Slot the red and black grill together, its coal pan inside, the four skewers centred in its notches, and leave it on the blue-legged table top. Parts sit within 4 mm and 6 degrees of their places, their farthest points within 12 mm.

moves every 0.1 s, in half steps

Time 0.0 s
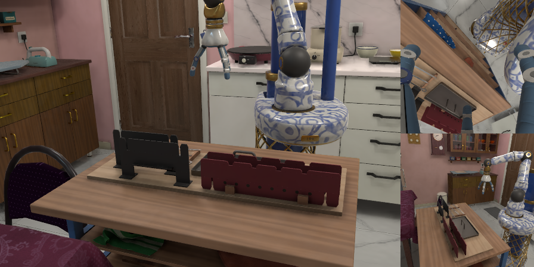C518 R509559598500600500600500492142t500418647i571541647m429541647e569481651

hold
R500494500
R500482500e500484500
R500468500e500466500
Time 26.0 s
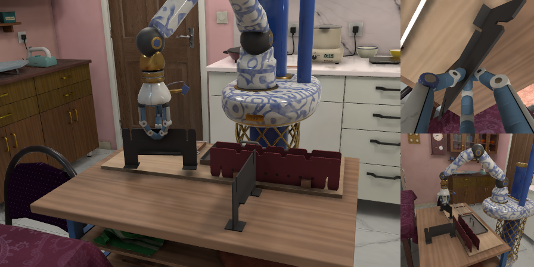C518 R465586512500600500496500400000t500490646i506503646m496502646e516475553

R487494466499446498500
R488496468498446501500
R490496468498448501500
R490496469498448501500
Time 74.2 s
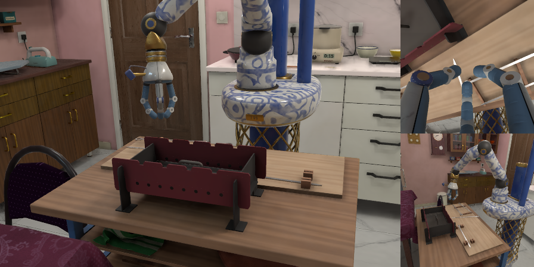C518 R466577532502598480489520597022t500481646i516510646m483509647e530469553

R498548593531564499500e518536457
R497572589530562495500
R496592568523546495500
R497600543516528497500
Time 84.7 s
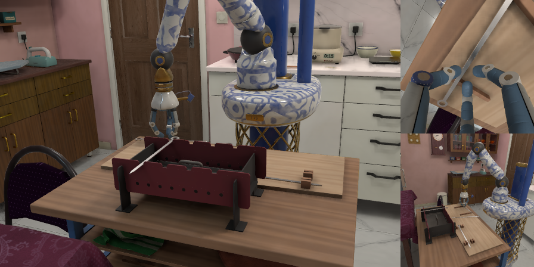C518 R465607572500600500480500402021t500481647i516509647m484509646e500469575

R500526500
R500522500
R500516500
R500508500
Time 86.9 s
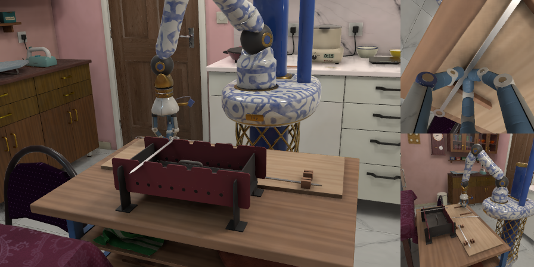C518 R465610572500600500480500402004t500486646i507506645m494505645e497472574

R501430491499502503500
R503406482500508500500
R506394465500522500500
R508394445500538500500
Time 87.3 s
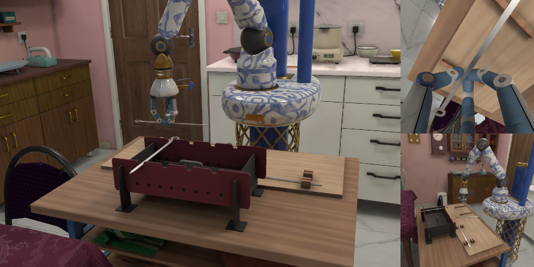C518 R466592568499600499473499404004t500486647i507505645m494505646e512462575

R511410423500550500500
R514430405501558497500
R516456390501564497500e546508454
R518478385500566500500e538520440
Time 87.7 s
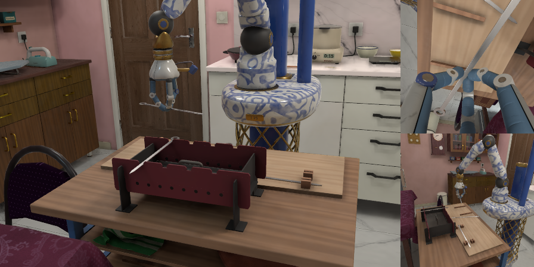C518 R469577550500600500438500422004t500486647i507505645m494505646e525459571

R521492386500566500500
R519498389500568500500
R518502391500568500500
R518502390498568501500
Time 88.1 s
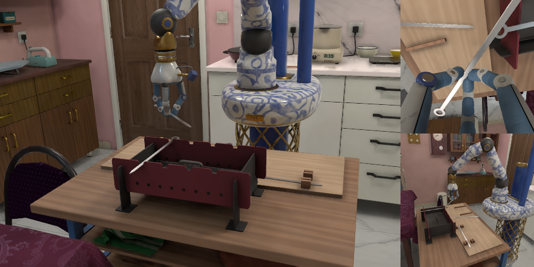C518 R473576526500600501408500460004t500486647i507505645m494505646e531466557

R519500387498568501500
R520500383498566501500
R519504381498562501500
R519506381498558501500
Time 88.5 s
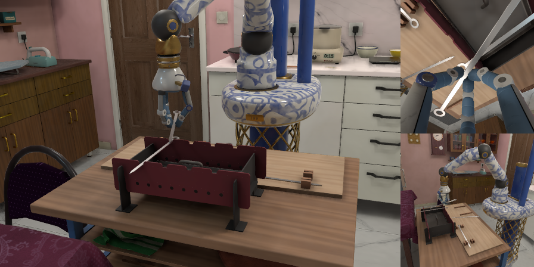C518 R477576502500600501400500506004t500486647i507505645m494505646e536476544

R517512388498550501500
R516520398498540501500
R511526429498524501500
R504528461498510501500
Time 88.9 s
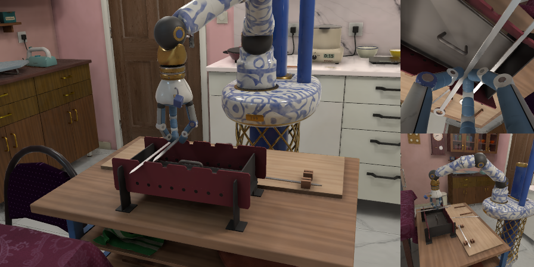C518 R481580482500600502406499534004t500486647i507505645m494505646e536489534

R501518483
hold
R498500501
hold
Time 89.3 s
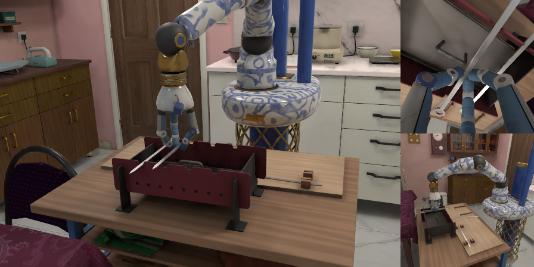C518 R481582480500600501406500535004t500486647i507505645m494505646e536492533

hold
hold
R501510504496500501500
R502522506
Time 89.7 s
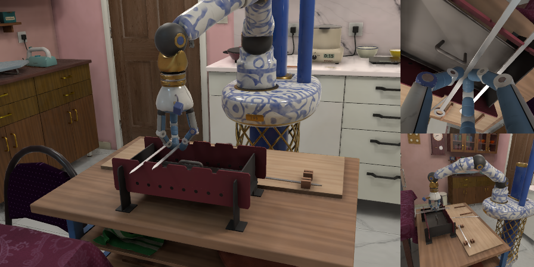C518 R481583480500600500406500535004t500486647i507505645m494505646e536491533

R501526504496500501500
R500522500e504512492
R500512500
hold
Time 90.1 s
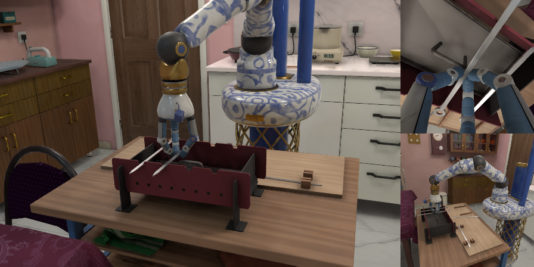C518 R481588480499600498406500535004t500486647i507505645m494505646e536493532

hold
Rt500507497i495496497m506495496
R500500500t500502499i498499499m502498499
Rt500499500i501500500m499500500
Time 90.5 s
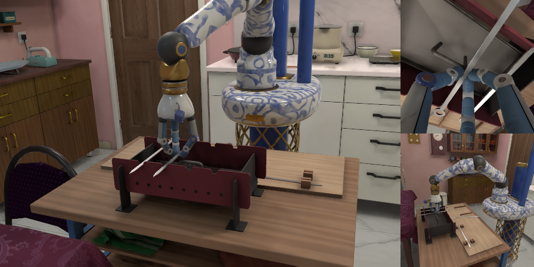C518 R481588480499600498406500535005t500485647i507506645m494505646e537493532

Rt500499500i501501500m499501500
Rt500498500i502501500m498501500
Rt500498500i502501500m498501500
Rt500494499i506503500m493503500
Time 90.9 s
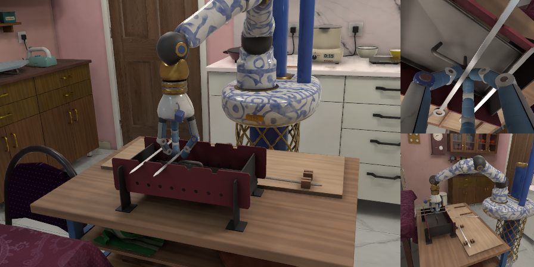C518 R481588480499600498406500535010t500482647i510507645m492507646e536493532

Ri507503501m491504501
Rt500498500i507503501m491503501
Ri505502501
Rm497501500
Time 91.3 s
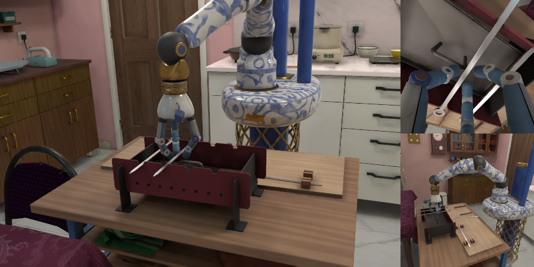C518 R481588480499600498406500535024t500479647i517510646m483510647e536493532

hold
R500496500
R500480500
R500462500
R501454502
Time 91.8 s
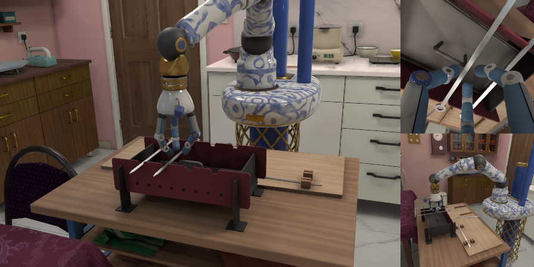C518 R481584480499600498406500535025t500479647i518511646m482510647e537491533

R500456500
R500474500
R498490501
hold
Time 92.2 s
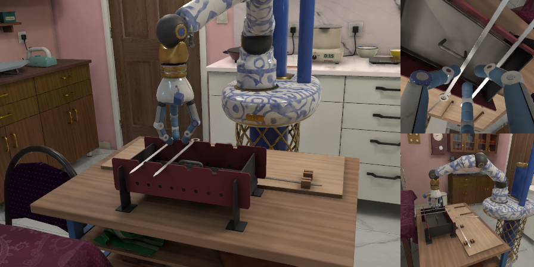C518 R481578480499600498406500535025t500479647i518511646m482511647e537488535

hold
Rt500499500i501500500
Rt500491503i508504503m492504503
Rt500474505i525514506m475514506
Rt500455503i542524503m458524503
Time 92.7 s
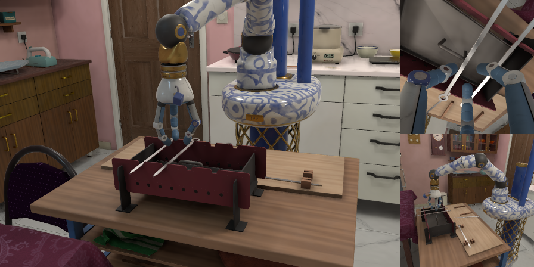C518 R481578481499600498406500535044t500469650i526515650m474515650e537488535

Rt500451497i544526497m456526497
Ri532518494m468518494
Rt500482496
Rt500491498
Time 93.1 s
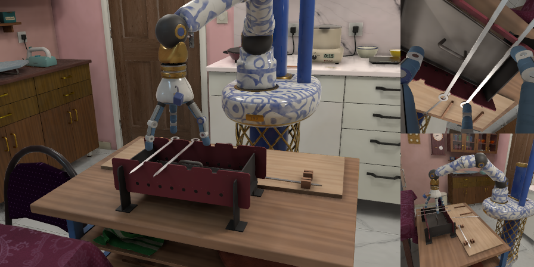C518 R481578481499600498406500535142t500421647i569540647m431540648e537488535

hold
hold
R506498519t500507500i497499500m502499500
R514498544500502500500t500513500i492496500m507496500
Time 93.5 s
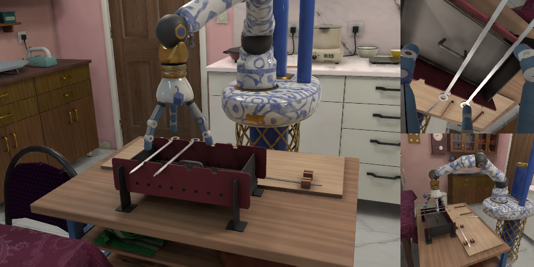C518 R482578482499600498406500535142t500418647i570540647m429540647e538487535

R524498574502506499500t500512500i489494500m510495500
R531500599501510497500t500510500i490494500m509495500
R537500616501512497500t500507500i490494500m509495500
R539498624502514499500t500506500i490494500m509495500e538436559
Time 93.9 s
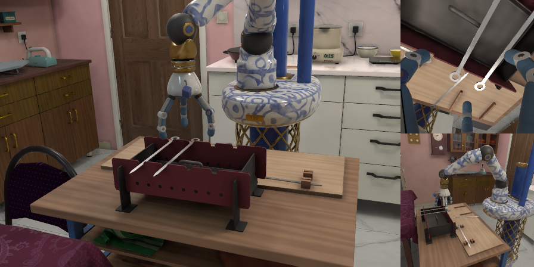C518 R487578500500600498408501540118t500433647i558533647m441534647e544475545

R540500626502514499500t500505500i490494500m509495500e534442561
R540506626504516499500t500505500i490494500m509495500
R539518624504516499500t500506500i490494500m509495500
R537536618504514499500t500507500i490494500m509495500
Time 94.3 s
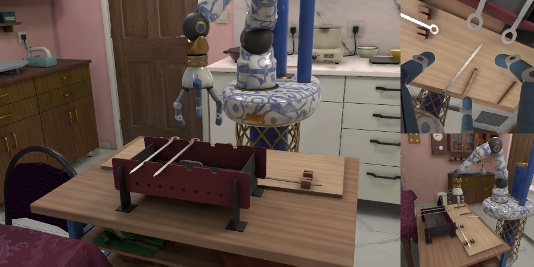C518 R496580526500600498413501550096t500440647i545526647m452528647e549464558

R533564603504512499500t500508500i490494496m509495500
R525588585504512499500t500509500i490494492m510494497
R516602556t500509500i490494488m510494493
R511602534502504499500t500508500i490494490m510494489
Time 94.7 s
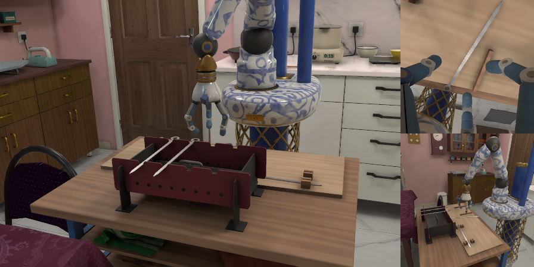C518 R501594543501600500417501556073t500449647i534519641m462522646e542465556

R506582519t500510494i490495493m510494488
R503554510t500512490i490495497m510495492
R501526504t500512488i494497499m509495496
R500508500t500512491i495497500m509495499
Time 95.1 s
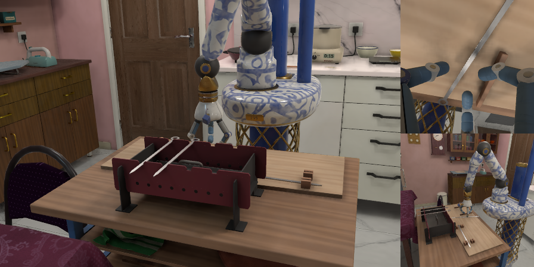C518 R502609546501600500418500557043t500464638i521513633m476514633e531471550

Rt500509495i496497500m505497500
Rt500507498i496497500m505497500
Rt500505499
Rt500504500
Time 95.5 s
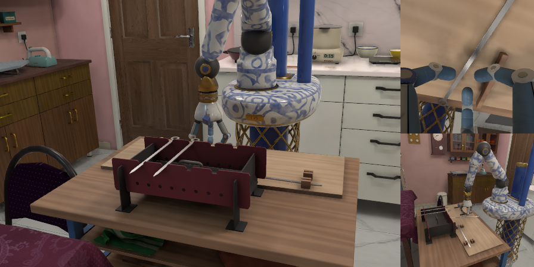C518 R502609546501600500418501557028t500474633i517510633m482510633e531471550

Rt500505500
R499500498t500502499i498499499m501499499
Rt500504498i496498497m504497497
Rt500501500i500500499m501500500
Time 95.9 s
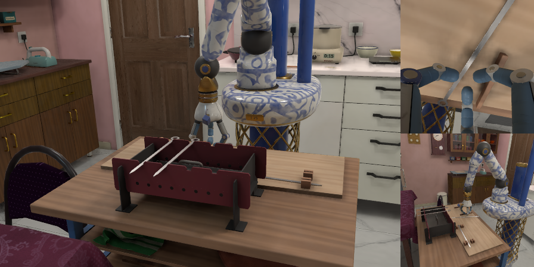C518 R502610546501600500418501557022t500478632i515509632m484509632e531471550

Rt500502500i498499499m502499499
Rt500501501i502501502m498501502
R498504501e503504495
R498516501501502502500i502501501
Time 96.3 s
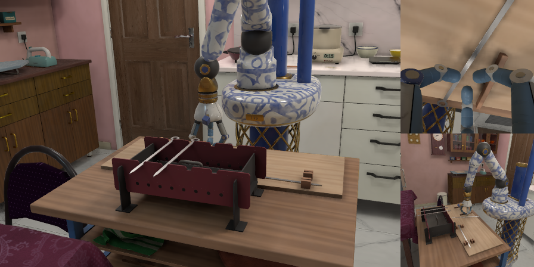C518 R501610546501600500418501557021t500480632i516509633m484509633e531472550

R498524501
R498528501
R501524502
R501520502
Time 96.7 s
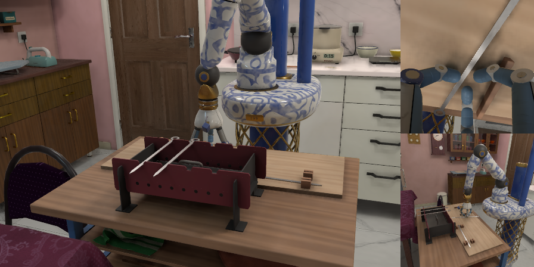C518 R501616546500600500418500558022t500481633i516509632m483509633e527475547

R500512500
R500506500
hold
hold
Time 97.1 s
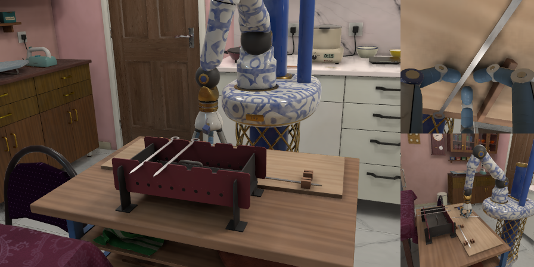C518 R501617546500600500418500558022t500481632i516509632m484509633e525476547

Rt500503500i498499500m503499500
Rt500505500i496498500m504498500
hold
R499500498t500504500i496498500m504498500
Rt500504500i496498500m504498500
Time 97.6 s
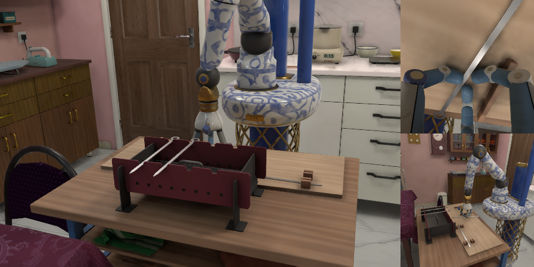C518 R501617546500600500418500558013t500485632i513507632m487507632e525476547

Ri496498500m504498500
Rt500499500i498499500m504497500
Ri501500500m504497500
Rm505497500
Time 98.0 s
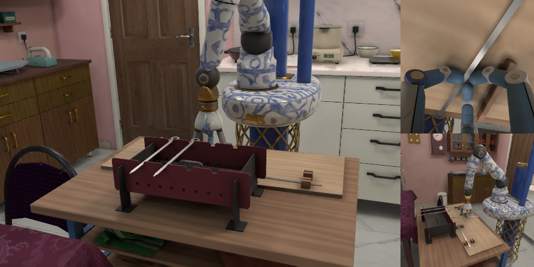C518 R501617546500600500418500558009t500486632i511507633m491506633e525476547

Rm504497500
Rm504497500
Ri499499499m501499499
Rt500503499i496498498m503497497
R499502498t500504498i495497497m503497496
R499498498
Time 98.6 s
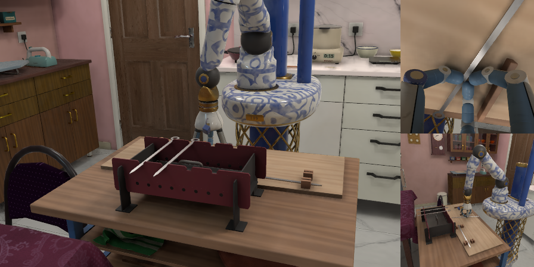C518 R502617546500600500418500558006t500486632i509506631m493505632e525476547

R499482498t500503499
R499460498i499498499m502496498
R498428494i499499499m503497498
R499402490
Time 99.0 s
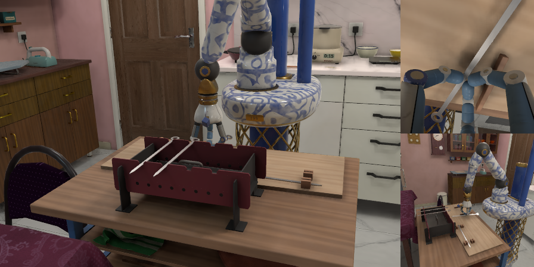C518 R501609546500600500418500558005t500485633i508505631m494505632e533471550

R500388481500498500500
R499382471500494500500
R496386453500492500500
R495396437502490499500
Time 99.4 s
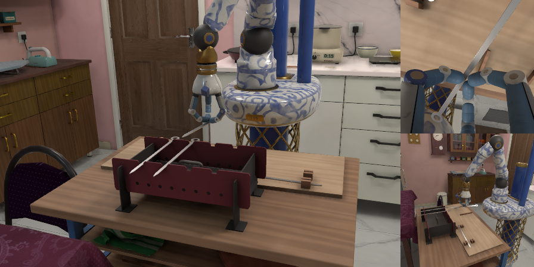C518 R501585540500600499416501555005t500485633i508505631m495505632e548460564

R492416414502488499500
R490436396502488499500e523516472
R488462382500488500500e514534443
R488484376500486500500
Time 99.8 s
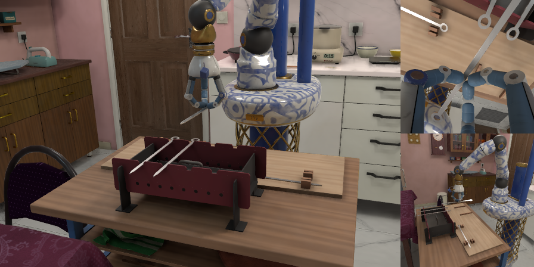C518 R499572523500600500413500549005t500485633i508505631m495505632e553462560

R487496374498486501500
R489502373498486501500
R489512373498488501500
R489522378497490499500
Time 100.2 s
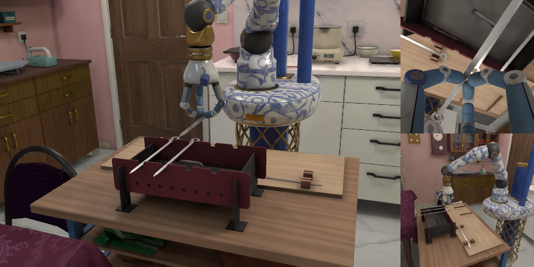C518 R497571497500600501408499540005t500486633i508505631m495505632e550475545

R489542392497492499500
R491556413497494499500
R495556445
R498546473496498501500
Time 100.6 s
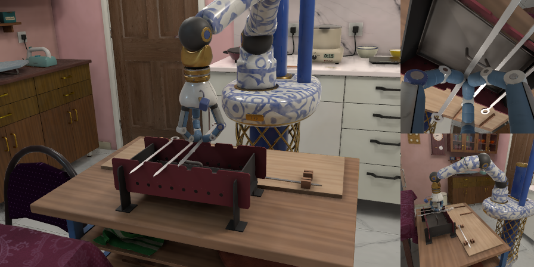C518 R496581476501600502406500535005t500486633i508505631m495505632e544490533

R498524494
hold
R500500500
R500500500
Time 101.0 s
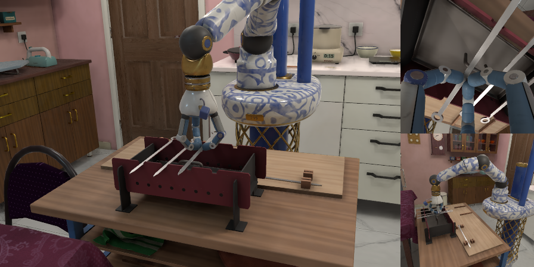C518 R495584475500600500406500535005t500486633i508505631m495505632e544491533

hold
hold
R501512502492498501500e509498501
R501522504489498504500e514492504
R499524504491500505500e509496503
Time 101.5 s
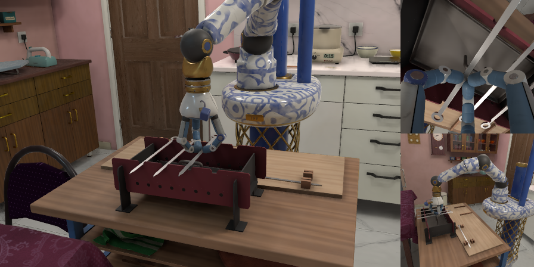C518 R495587475499600496406501534005t500486633i508505631m495505632e545490533

R501520502
R500512500
R500504500
hold
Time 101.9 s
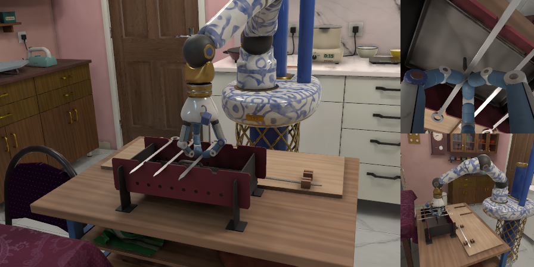C518 R495589475498600494406500534005t500486633i508505631m495505632e546491533

hold
Rt500502498i500499499m501497498
Rt500499499i503501501m496500500
Rt500496500i507503502m491503501
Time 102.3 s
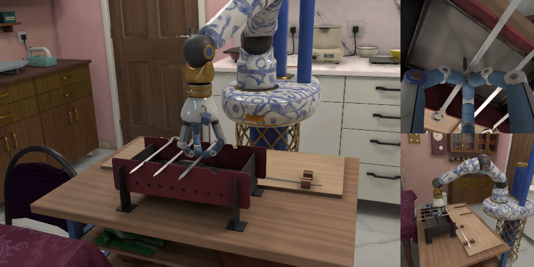C518 R495589475498600494406500534005t500486632i509505631m495505631e546491533

Rt500496500i508504502m489504501
hold
hold
Ri501501500
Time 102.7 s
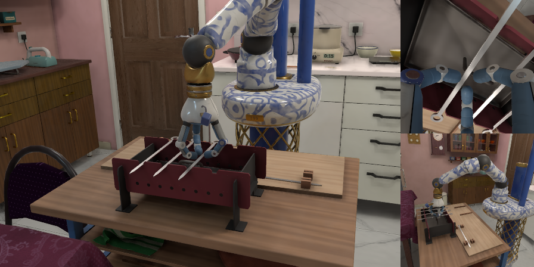C518 R495590475498600494406500534021t500481632i517509633m484509632e546491533

hold
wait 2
R503490503500498500500
R510474505
R528460514500486500500
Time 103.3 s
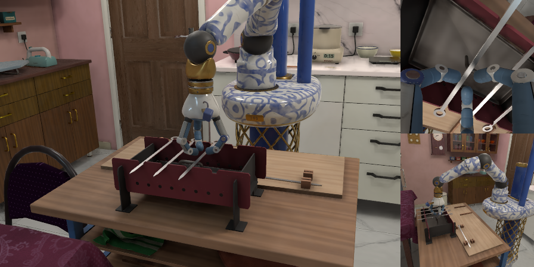C518 R497586476498600494405500532022t500481632i516510633m483509632e546489534

R553456527502464499500
R572464536504446499500
R575478539504436499500
R575490537504432499500
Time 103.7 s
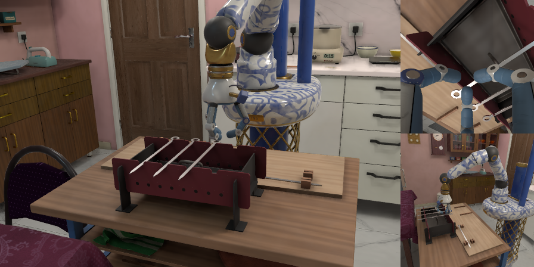C518 R511580483500600495400500494022t500481632i516510633m483509632e552478542

R570494537504432499500
R568500535504432501500
R565508532504432501500e519478526
R564518530504432501500
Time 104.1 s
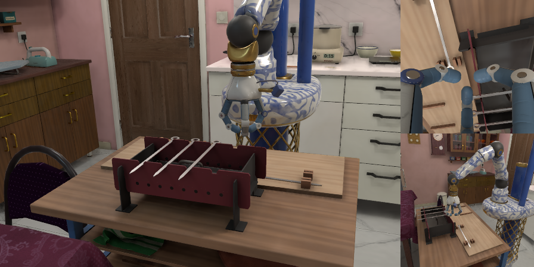C518 R525581490501600498415500447022t500481632i516510633m483509632e555471550

R562528531503432501500
R559546527503434501500
R554566525503434501500
R544586520503444501500
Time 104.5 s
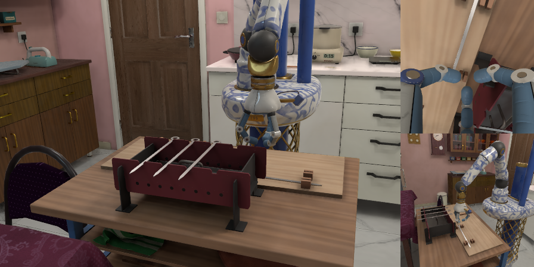C518 R537592496501600500449500414022t500481632i517510633m483509632e558471550

R530598516501462502500
R518590509500480500500
R508566504
R503538501
